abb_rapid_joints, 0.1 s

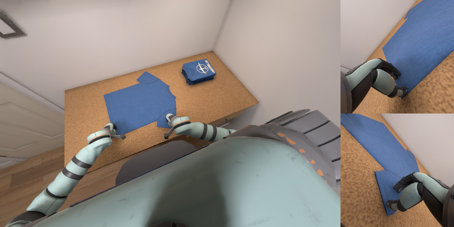R joints 1 31 -48 122 15 -89 82, 304 -128 819, 0 0 -100, 100 4 0, 31, tips 13 18 104, 17 61 105, 4 61 105. L joints 10 37 -44 113 23 -82 83, 374 180 813, 1 0 -100, -100 -4 -1, 31, tips 12 -18 105, 17 -61 105, 4 -61 105. Torso joints 340. Base. Camera 71 -25 1450, 41 -19 -89, -38 -92 2
T_ROB_R: MoveAbsJ [1.0,30.8,-48.2,121.9,15.2,-88.7,81.6], vmax, fine, tool0;
T_ROB_R: g_MoveTo 30.9;
T_ROB_R: Set_thumb [12.8,17.5,104.2];
T_ROB_R: Set_index [17.5,61.0,105.2];
T_ROB_R: Set_middle [3.7,61.0,105.2];
T_ROB_L: MoveAbsJ [9.9,36.9,-44.4,113.1,23.0,-82.4,83.3], vmax, fine, tool0;
T_ROB_L: g_MoveTo 30.8;
T_ROB_L: Set_thumb [12.2,-17.7,104.6];
T_ROB_L: Set_index [17.4,-61.2,105.0];
T_ROB_L: Set_middle [3.6,-61.1,104.9];
Set_torso [339.9];
Set_base [0.0,0.0,0.0];

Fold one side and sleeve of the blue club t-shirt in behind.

T_ROB_R: MoveAbsJ [1.0,30.7,-48.3,121.7,14.9,-88.5,81.6], vmax, fine, tool0;
T_ROB_R: Set_thumb [12.8,17.1,104.5];
T_ROB_R: Set_index [17.4,61.2,105.2];
T_ROB_R: Set_middle [3.7,61.0,104.7];
T_ROB_L: MoveAbsJ [10.1,36.9,-44.5,112.6,23.1,-82.0,83.1], vmax, fine, tool0;
T_ROB_L: g_MoveTo 31.1;
T_ROB_L: Set_thumb [12.4,-17.2,104.5];
T_ROB_L: Set_index [17.4,-61.2,105.5];
T_ROB_L: Set_middle [3.7,-60.8,105.1];
Set_base [0.0,0.1,0.0];
